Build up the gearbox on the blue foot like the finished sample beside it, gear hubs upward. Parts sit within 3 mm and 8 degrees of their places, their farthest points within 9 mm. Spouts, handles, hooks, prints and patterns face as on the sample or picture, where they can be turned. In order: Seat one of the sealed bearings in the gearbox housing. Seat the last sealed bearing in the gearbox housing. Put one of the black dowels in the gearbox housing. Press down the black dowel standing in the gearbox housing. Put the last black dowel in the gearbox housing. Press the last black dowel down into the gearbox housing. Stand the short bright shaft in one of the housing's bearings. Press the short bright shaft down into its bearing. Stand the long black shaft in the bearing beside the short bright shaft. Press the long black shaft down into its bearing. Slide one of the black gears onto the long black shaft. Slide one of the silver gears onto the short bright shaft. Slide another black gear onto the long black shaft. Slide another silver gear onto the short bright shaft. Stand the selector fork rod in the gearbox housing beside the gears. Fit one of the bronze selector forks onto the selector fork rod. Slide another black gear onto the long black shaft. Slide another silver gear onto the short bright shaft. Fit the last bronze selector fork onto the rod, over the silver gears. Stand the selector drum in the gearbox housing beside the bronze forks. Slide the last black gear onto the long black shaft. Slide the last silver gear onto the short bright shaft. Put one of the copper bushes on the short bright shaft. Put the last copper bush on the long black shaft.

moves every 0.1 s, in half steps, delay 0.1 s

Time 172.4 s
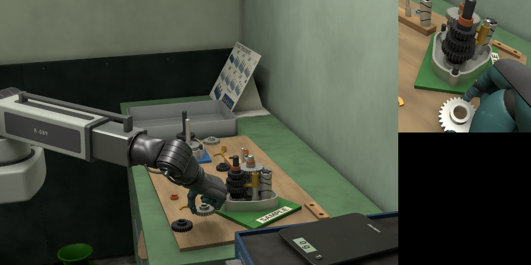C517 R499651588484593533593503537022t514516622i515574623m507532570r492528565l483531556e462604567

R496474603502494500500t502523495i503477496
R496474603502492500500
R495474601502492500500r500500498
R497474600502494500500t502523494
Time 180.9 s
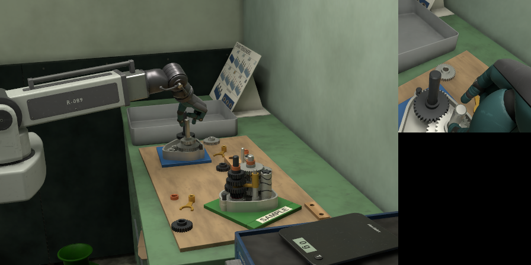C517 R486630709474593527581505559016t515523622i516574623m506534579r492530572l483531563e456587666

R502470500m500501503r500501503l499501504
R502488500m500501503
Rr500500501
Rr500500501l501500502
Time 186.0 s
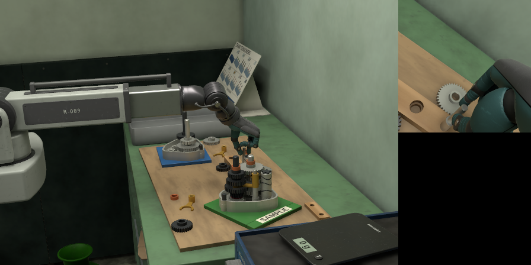C517 R530643664492598515595503531000t515539622i515565623m506537587r491531579l482532570e484594640

Rt500499500i500498500
Ri499502501
hold
Ri500499500
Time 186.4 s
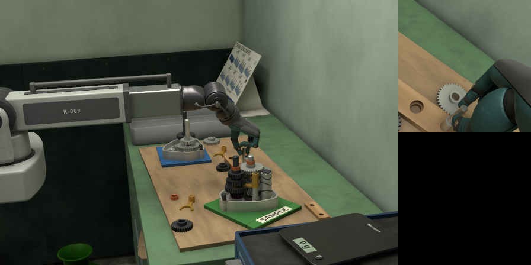C517 R530643664492598515595503531000t515537622i516562622m506537587r491531579l482532570e485594640

Ri501496499
Ri501495499
hold
Rt500504499i499505501
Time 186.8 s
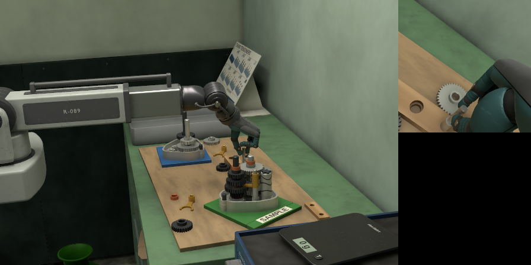C517 R530643664492598515595503531000t515537623i516560622m506537587r491531579l482532570e485594640

Rt501511496i500499500m500499497r500499497l501500499
Rt502516493i501492498m500498496r500499496l501499496
Rt502517492i502486496m500498496l502499496
Rt502518493i502486496m500498496r500499496l502499496
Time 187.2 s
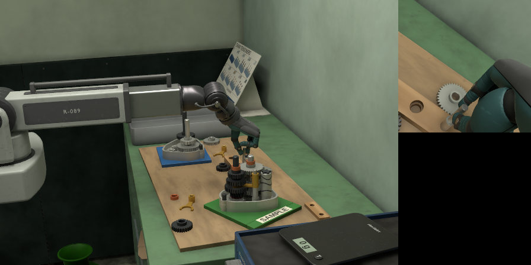C517 R530643664492598515595503531000t515540622i516561622m506536586r491531577l482532569e484594640

Rm500498496r500499496l502500496
Rm500498496r500499496l501499496
Rm500498496r500499496l501499496
R502496500m501498496r500499496l500499496
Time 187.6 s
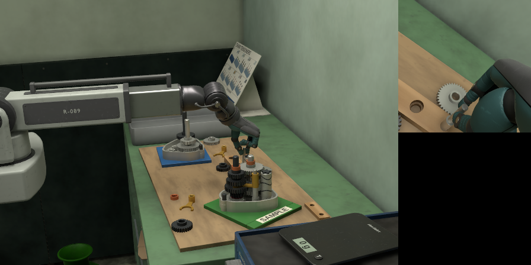C517 R530643664492598515595503531000t515541622i516561622m506536583r492530573l484531563e484594640

R502480500
R502464500m501499496r500499496l500500498
R498454502500502500500i502486496m500499496r500499496l500501498
R492452507500504502500
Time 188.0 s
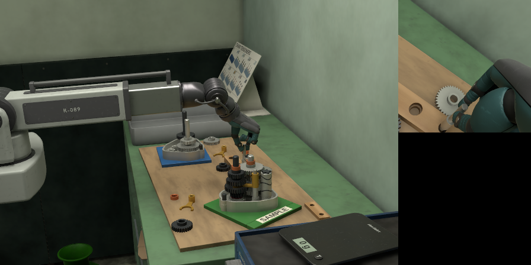C517 R530639664492598515595503531000t516542622i516561622m507535581r492529569l483530559e484590640

R479456520500512500500t501516493m500499496r500500496l500501498
R464460533500520500500
R447458546500526500500m500499496
R438452555500532500500
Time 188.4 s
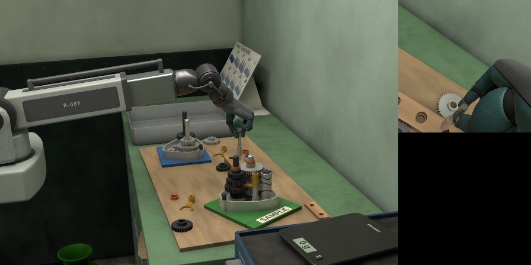C517 R525629668493598516597503523000t515542622i516561622m506535578r492528565l483531557e478582646

R434448559500536500500m500499496r500501498
R434448559500536500500m500499496
R434448561500536502500
R434448561500536502500m501499496l501500501
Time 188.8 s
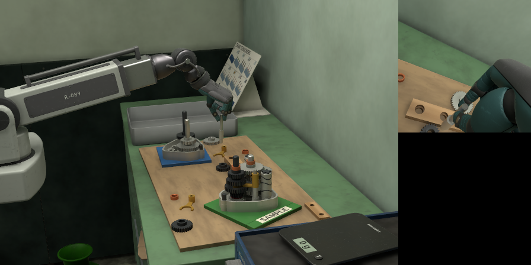C517 R511618681498598517600503497000t515542622i516561622m506534575r492529564l483531556e462573661

R435450563500536502500
R434452561500534500500
R434458561500536500500m500499498
R433468563500536502500
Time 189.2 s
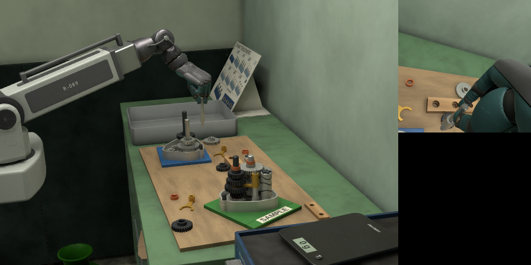C517 R496607695503598517595503470000t515542622i516561622m507534571r492529564l483531556e447565678

R433488563500536502500
R434510561500536502500
R444542552500530502500
R455572543500524504500
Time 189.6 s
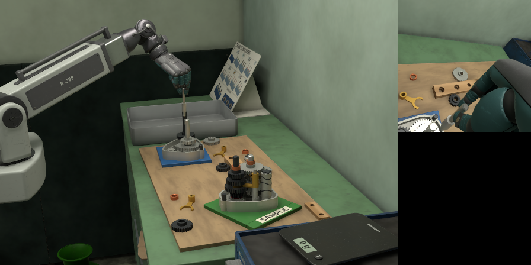C517 R481604708508598516584502445000t515542622i516561622m507533571r492529564l483531556e435562695

R472590528500516504500
R485592517500510502500
R492576507
R498554500
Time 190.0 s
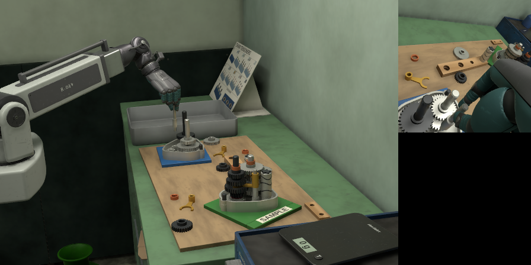C517 R474622715509598515575503434000t515542622i516561622m507533571r492529564l483531556e430577704

R502528498
hold
hold
hold
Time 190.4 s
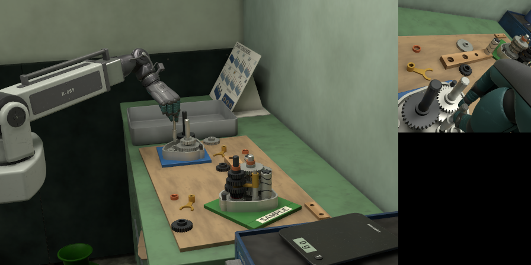C517 R473630716509598515575503434000t515542622i516561622m507533571r492529564l483531556e430582705

hold
hold
hold
hold
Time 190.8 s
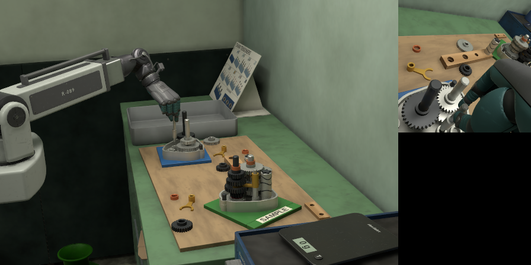C517 R473629716509598515575503434000t515542622i516561622m507533571r492529564l483531556e430582704

R500502498498500498500
R496504498496500494500
R496508498496500494500
R496510496496500496500
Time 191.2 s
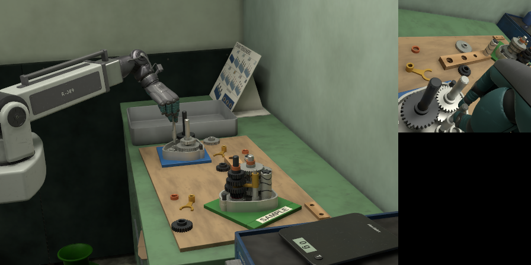C517 R472630715512598513575500434000t515542622i516561622m507533571r492529564l483531556e429583705

R500508498
R502502498
Rt503516493
hold
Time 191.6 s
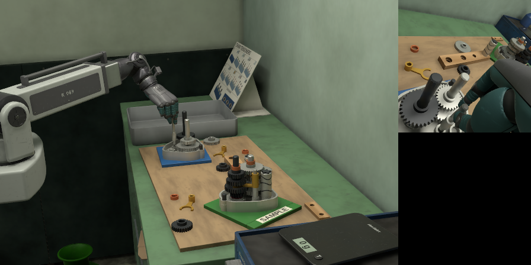C517 R472632715513599511575498434000t515542622i516561622m507533571r492529564l483531556e427585706

hold
R502504500
R502510500
R502512500
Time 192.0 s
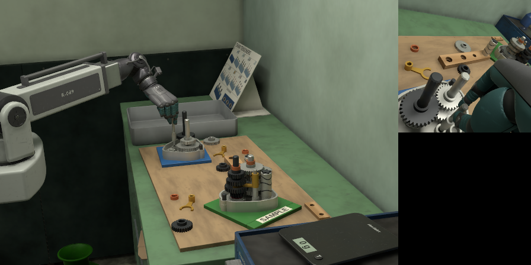C517 R472632715513599511575498434000t515542622i516561622m507533571r492529564l483531556e427585706

R502508498
R502504498
hold
hold
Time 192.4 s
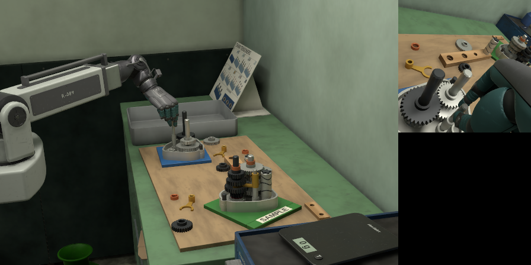C517 R472634715513599511575498434000t515542622i516561622m507533571r492529564l483531556e427587706

R502506498
R502512498
R502512498
R502510498
